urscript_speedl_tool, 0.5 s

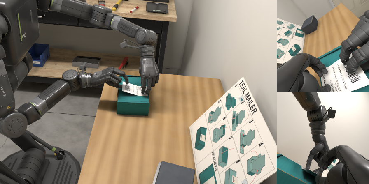R -10 688 1071, 86 51 2, 51 -86 -4, 20, tips 15 30 125, 23 64 125, 6 65 126, -10 40 66, -21 39 60. L 79 704 1067, 0 100 0, -20 0 98, 25, tips 15 -27 124, 24 -67 125, 6 -67 125, -10 -40 66, -21 -39 60. Base. Camera 1637, 4 56 83, 100 -8 0

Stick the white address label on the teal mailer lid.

speedl(in_tool([0.001, -0.014, -0.034, 0.00, 0.00, 0.00]), a=5) # right
rq_move(203) # right
set_thumb([0.000, 0.000, 0.000]) # right
set_index([0.000, 0.000, 0.000]) # right
set_middle([0.000, 0.000, 0.000]) # right
set_ring([0.000, 0.000, 0.000]) # right
set_little([0.000, 0.000, 0.000]) # right
speedl(in_tool([0.001, 0.000, 0.000, 0.00, 0.00, 0.00]), a=5) # left
rq_move(183) # left
set_thumb([0.000, 0.002, 0.000]) # left
set_index([0.000, 0.000, 0.000]) # left
set_middle([0.000, 0.000, 0.000]) # left
set_ring([0.000, 0.000, 0.000]) # left
set_little([0.000, 0.000, 0.000]) # left
set_base([0.000, 0.000, 0.000])
